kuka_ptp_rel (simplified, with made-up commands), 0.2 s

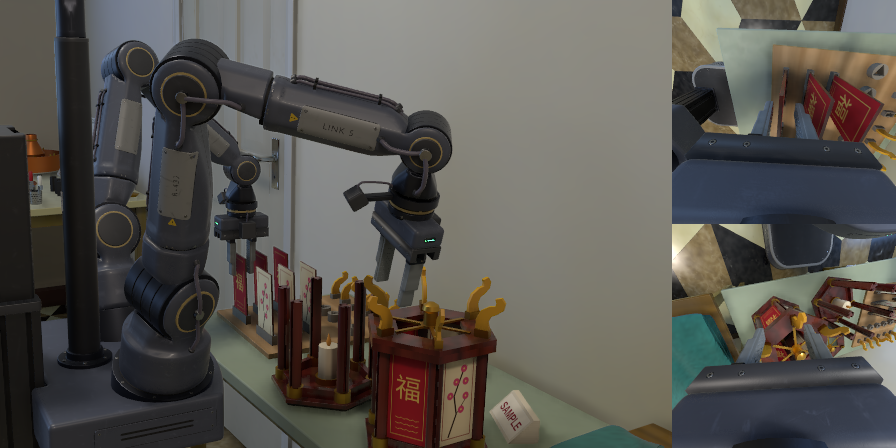R joints -18 -1 -51 93 -3 86 -32, 322 -407 292, 1 29 -96, 1 96 29, 56. L joints 3 15 -8 116 -24 48 -85, 376 295 129, -1 0 -100, 100 -2 -1, 30. Torso joints 447. Base. Camera -312 -1381 642, 47 85 -22, 88 -48 2

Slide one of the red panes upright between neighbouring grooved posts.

L: PTP_REL {A1 -0.26, A2 -0.11, A3 -0.12, A4 0.46, A5 -0.60, A6 -0.79, A7 0.65}
L: GRIP(0.2)
